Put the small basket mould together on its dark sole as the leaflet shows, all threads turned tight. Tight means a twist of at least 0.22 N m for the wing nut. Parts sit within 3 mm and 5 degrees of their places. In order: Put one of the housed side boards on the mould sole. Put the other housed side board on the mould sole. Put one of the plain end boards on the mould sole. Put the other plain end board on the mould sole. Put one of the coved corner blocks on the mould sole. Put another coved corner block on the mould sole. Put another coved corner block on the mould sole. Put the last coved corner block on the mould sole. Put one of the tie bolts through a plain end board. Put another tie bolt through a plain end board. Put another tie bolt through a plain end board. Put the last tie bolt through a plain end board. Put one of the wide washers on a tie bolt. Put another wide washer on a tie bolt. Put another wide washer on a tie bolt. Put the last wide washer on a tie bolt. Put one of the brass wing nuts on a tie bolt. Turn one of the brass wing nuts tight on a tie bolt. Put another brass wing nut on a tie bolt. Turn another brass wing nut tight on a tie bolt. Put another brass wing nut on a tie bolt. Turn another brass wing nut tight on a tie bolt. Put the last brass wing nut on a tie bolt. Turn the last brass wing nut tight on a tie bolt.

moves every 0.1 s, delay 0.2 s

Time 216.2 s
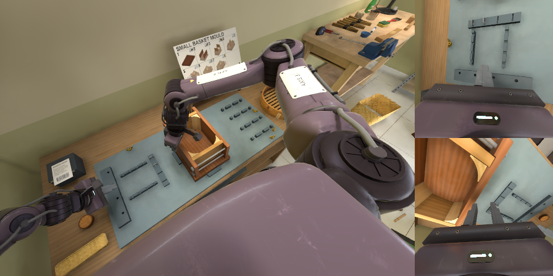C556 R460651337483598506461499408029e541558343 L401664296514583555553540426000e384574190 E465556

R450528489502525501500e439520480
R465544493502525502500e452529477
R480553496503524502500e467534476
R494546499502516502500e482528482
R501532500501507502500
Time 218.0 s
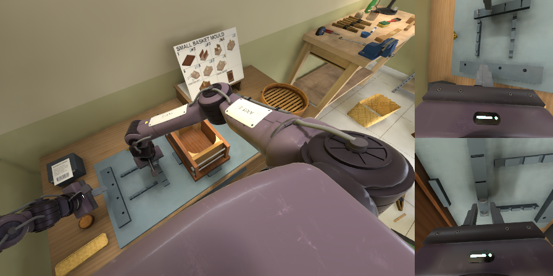C556 R436679332487597518419500442029e510577329 L397664296512582556553543427000e385573189 E465556

hold
hold
R501511500
R501521501
R502521500
R502514500
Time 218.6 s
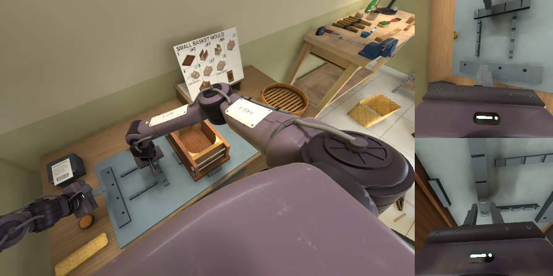C556 R436683332487598518419500442029e510580327 L397664296512582556553543427000e384573189 E465556

R502507499
hold
hold
R501499499500500501471
hold
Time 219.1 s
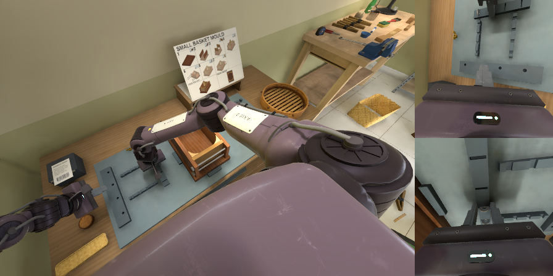C556 R436688332487597518419500442029e509582326 L397664296512582556553543427000e384573189 E465556

R502499500
hold
hold
hold
hold
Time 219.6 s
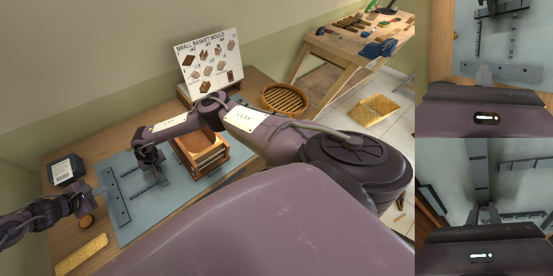C556 R436688332487597518419500442022e510582326 L397664296512582556553543427000e384573189 E465556

hold
R501491500
R501479500501498500500
R501459500502491501500e507475515
R501442499502484502500e513464521
R504434503503481502500e518461521
R508435509504479502500e524463519
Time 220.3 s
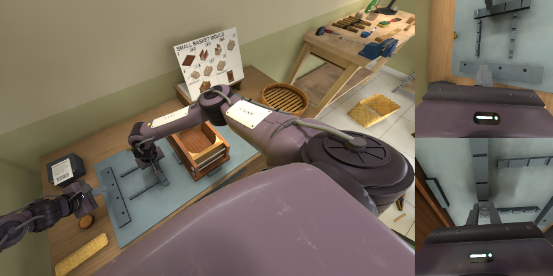C556 R436675332484597519424500434022e514572332 L397664295512582556553543427000e385573188 E465556

R517445522504479502500e534466518
R527457535504479502500e544470516
R535474544505479502500e550479512
R540487549506479502500e552487507
R541495551506480502500e549492503
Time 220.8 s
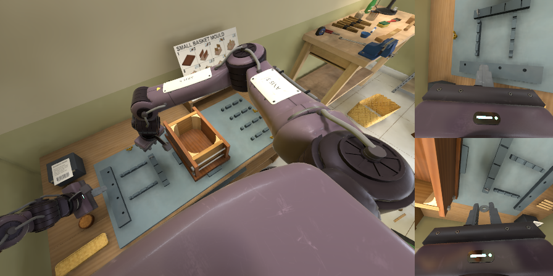C556 R444646344472594518455504411022e536554342 L397664296512582556553543427000e385573189 E465556

R540497552507480503500e546493500
R540500551507480503500e540496497
R540498552508480503500
R541499552509480502500
R541499552509481503500 L503500503
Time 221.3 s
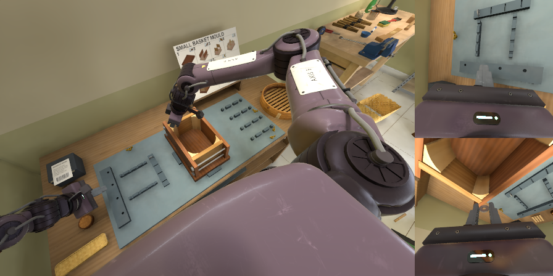C556 R465644372461591517491514401022e560551342 L397664295512582556553543427000e384573188 E465556

R540502551509481503500e512501497 L515505525501500501500
R539508549510481503500e504504499 L528510549
R534522545511481503500e494513502 L535513560501500501500
R529539537511481502500e483525505 L536513561502500501500
R517552522512482503500e476534504 L536512560502500501500
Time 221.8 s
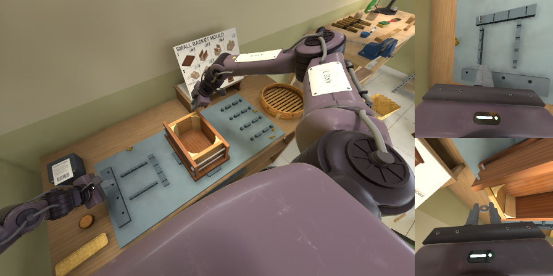C556 R486647401450585516526532409022e566554341 L404667310511582557552544427000e386582205 E465556

R507558508512483503500 L535512559502500502500
R502551500510487502500 L535512558e530508563
R499539497506492502500 L535512557502500501500e535500566
R498524496503496501500 L534510558e544496566
R499511497 L532511555502499502500e554496562
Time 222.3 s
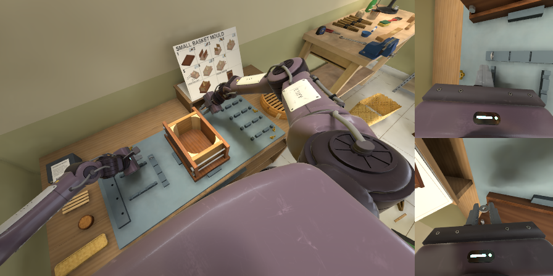C556 R492674409442580515549549428022e554572339 L423675343510580559551547428000e400589237 E465556

R500502498501500500500 L527508547e558496551
L522506537502500501500e560498541
L515503525e553499528
R499498497 L509499513e537500515
L505498503
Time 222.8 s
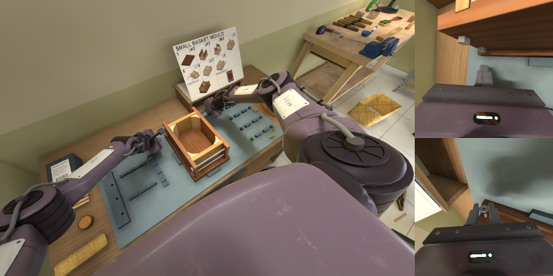C556 R492680409441580515551550430022e552575337 L438681369508579561550550429000e427587262 E465556

L505498500
L505498500
hold
hold
hold
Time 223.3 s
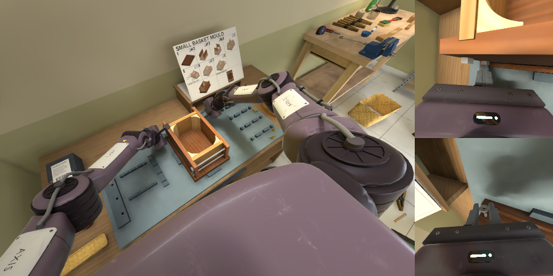C556 R492680409441580515551550430022e553575338 L441681373508579561551550430000e433587264 E465556

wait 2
R499498497
R499497496
hold
R500498498
hold
